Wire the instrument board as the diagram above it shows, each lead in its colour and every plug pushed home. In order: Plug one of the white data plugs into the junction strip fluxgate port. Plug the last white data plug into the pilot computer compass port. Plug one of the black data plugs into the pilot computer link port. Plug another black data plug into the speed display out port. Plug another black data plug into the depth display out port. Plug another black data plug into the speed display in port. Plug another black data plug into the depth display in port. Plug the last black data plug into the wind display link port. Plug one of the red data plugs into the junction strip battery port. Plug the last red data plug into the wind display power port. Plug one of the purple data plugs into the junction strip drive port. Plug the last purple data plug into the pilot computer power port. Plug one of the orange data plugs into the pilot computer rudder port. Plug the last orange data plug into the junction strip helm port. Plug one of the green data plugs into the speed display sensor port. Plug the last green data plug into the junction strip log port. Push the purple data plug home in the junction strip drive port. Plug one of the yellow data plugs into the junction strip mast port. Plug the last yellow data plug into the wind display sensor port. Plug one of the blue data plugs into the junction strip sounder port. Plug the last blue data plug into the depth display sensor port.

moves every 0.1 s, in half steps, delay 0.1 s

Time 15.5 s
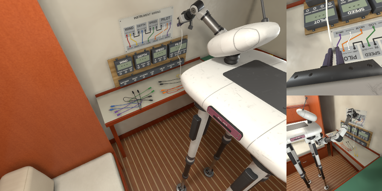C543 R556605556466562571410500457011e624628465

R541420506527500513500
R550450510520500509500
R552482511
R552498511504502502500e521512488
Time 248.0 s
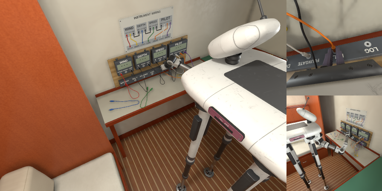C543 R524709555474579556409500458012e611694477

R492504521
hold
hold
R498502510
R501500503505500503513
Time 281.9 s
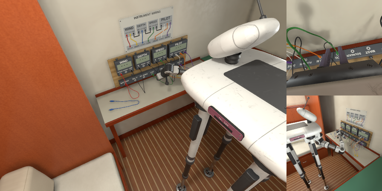C543 R514702512473578556410500456024e613691477

R595502491e585520432
R600502527499500502500e583520422
R600502545501500503500e575518420
R601502549502500501500e565516422
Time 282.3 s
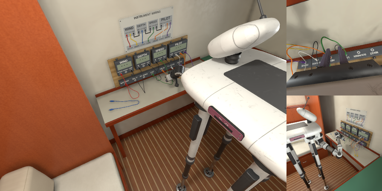C543 R533702508472577557410500456024e630696463

R601502549502500501500e555514424
R601500549502500501500e547512429
R599500549502502501500e536512437
R599502549504502502500e530508441
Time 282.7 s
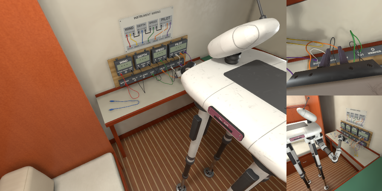C543 R554703519471576558410500456024e642699447

R599502549
R598502550
R587500559502500501500
R571502569e504492500
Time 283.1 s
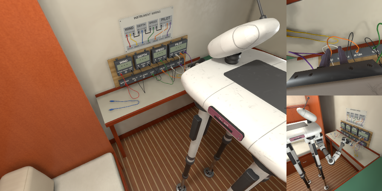C543 R575703529471575559410500457024e648700436

R531502585503500499500e492480536
R487500598e474474570
R459500600e460474585
R452502597e456472583
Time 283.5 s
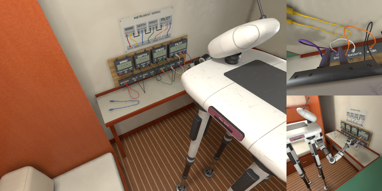C543 R583703546471575560410500456024e646697443

R454502589e453476575
R458504580e454480565
R465504565e460484552
R472504551e469486538
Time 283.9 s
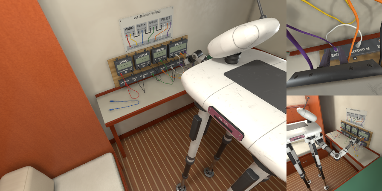C543 R574703565471575560410500456024e636692459

R483500527
R491500509
hold
hold
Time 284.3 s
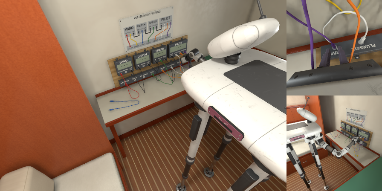C543 R571704572471574560410500456024e632690464

hold
R500500500
hold
hold
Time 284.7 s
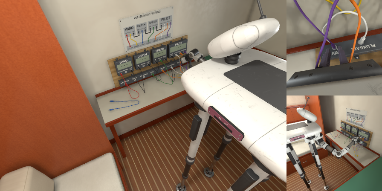C543 R571704572471574560410500456024e632690464

hold
R497510507
R493522514
R491528518
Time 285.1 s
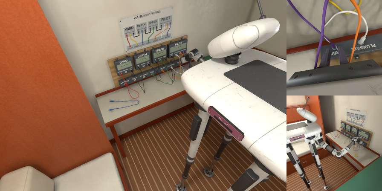C543 R571704573471574560410500457024e632690464

R492526516
R495518511
R497508505
hold
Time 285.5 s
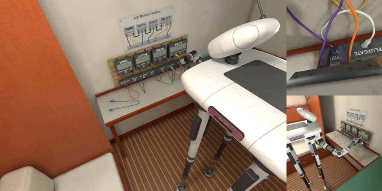C543 R569709576471574561410500456024e630692465

R500500500500500500475
hold
hold
hold
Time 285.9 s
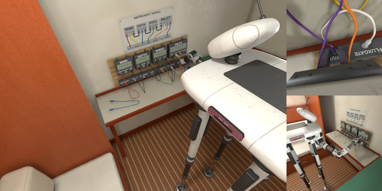C543 R569709576471574561410500456018e630692465

hold
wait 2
R502500496
R504500491
R507500486
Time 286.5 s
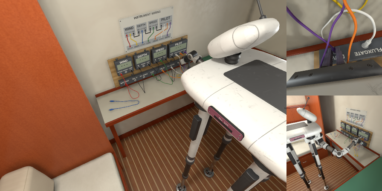C543 R569709576471574561410500456011e630692465

R509500480
R511500476
R509500482
R509502482
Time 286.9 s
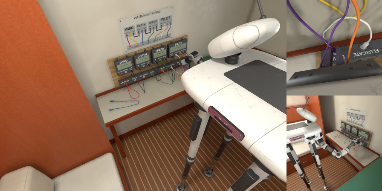C543 R571709572471574561410500456011e632694463

R512500479
R508500484
hold
hold
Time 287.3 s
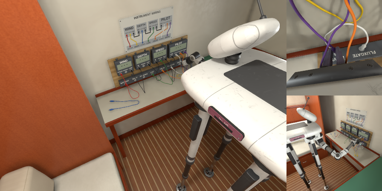C543 R573709569471574561410500456011e634695460

hold
hold
hold
hold
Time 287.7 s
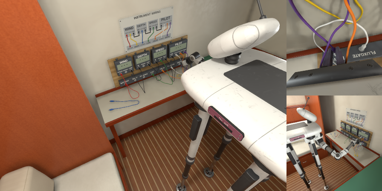C543 R572709569471574561410500456011e634695460

R495500511502500501500
R490500522504500502500e491492514
R488500525
R490500522
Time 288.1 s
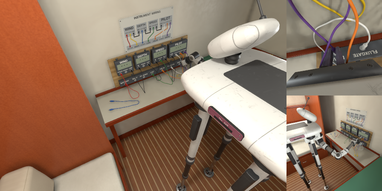C543 R571709571470573561410500456011e633694461

R491498520
R491500518
R491504518
R491504520
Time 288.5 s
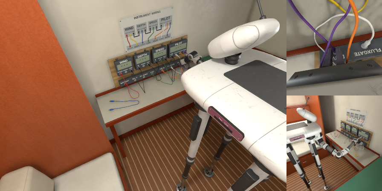C543 R569709575470573562410500456011e630693464

R489506524
R487508527
hold
hold
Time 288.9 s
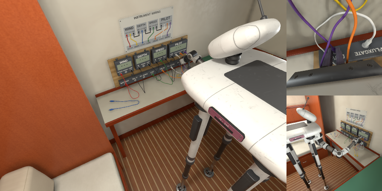C543 R569709577470574561410500456011e629692466

R493506514
R495504511
R497502505
R499500502504500502513
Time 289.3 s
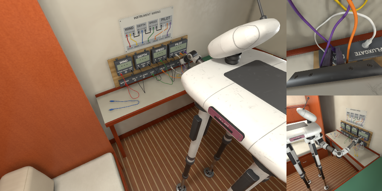C543 R569709577470574561410500456011e629693466

hold
hold
hold
R502498496
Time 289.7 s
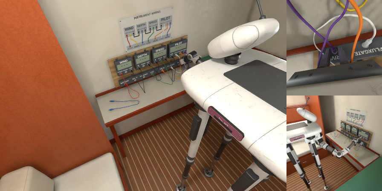C543 R569709577470572562410500456024e629693465

R509484482
R518470466e526488481
R529466443e541490464
R538476423
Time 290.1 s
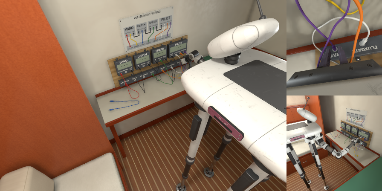C543 R571705572470572562410500457024e632693463

R543488410
R545496404
R548500403e546526416
R548502403498504499500e543522414
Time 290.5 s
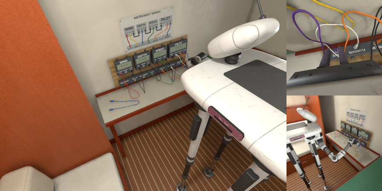C543 R579703555470572563410500457024e642697449

R547502409498518499500e530522421
R543504423497534501500e518520438
R535508450496552500500e506510472
R527510475494564499500e494500513
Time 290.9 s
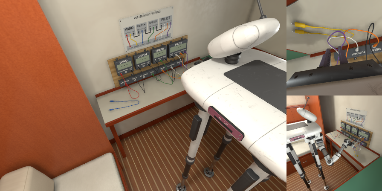C543 R590703535482573566404500473024e649701432

R521510488494572499500e488492539
R522510486496574500500
R523510484496572498500
R526510483496572500500e481476555
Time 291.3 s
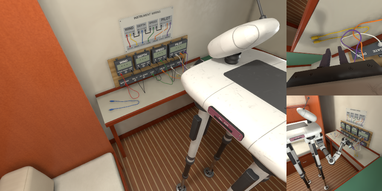C543 R595705531516575564403500524024e647701438

R526510483496572500500e491444556
R526510481497574501500e497424554
R524510482497574501500e494410555
R521510483496572503500e497386549
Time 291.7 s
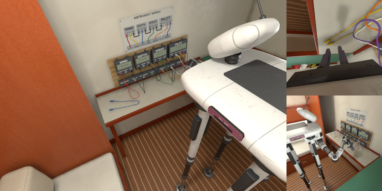C543 R600708528545577546429500570024e644691449

R521508483498572504500e489370546
R519506489498570504500e480380542
R505512518499552502500
R495520544501532503500
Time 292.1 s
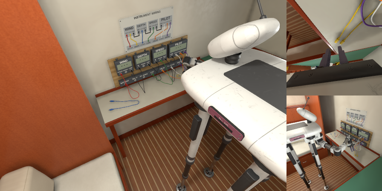C543 R604709525560578518472500596024e642667459

R504532539501514503500
R521534521
R519524507
hold
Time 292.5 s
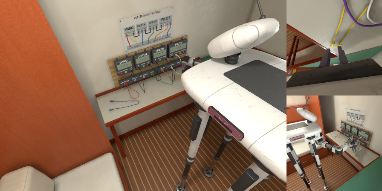C543 R606716532560579512481500598024e637668464

hold
R500498500500500500500
R502502501500500500505
R507512499e504486497
R517524497e508478493
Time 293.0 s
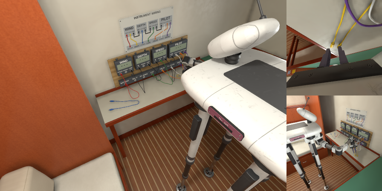C543 R606716532560579512481500598024e637669464

R523528498e510472494
R523528502e504474495
R520526505
R516520503
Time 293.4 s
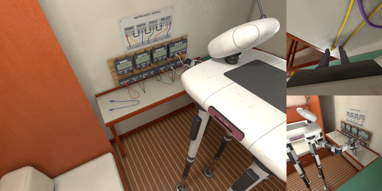C543 R610722532561579512481500598029e639664462

R509514500
hold
Re496480505
R500502500500502500470e496476503
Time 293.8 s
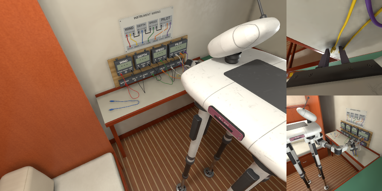C543 R612724533560579512481499598029e639665462

Re496482503
hold
hold
hold
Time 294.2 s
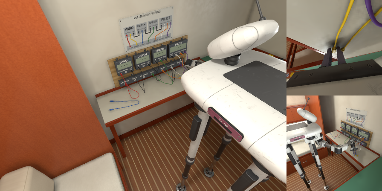C543 R612724533561579512482500598012e639661462

hold
hold
hold
R502476496e499464497
R507452486e498420490
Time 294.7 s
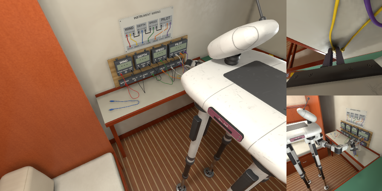C543 R612724533561579512482499598011e639661462

R520438458e514406465
R530440432499498502500e533428438
R532438422500488500500e545442417
R527428429499474497500e545450409
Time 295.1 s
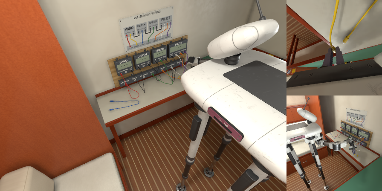C543 R616713524560579513481499598011e642645455

R511410454500454496500e542456405
R494396484502436496500e534460403
R482390509503428495500e531482415
R476390524504430495500e527504433
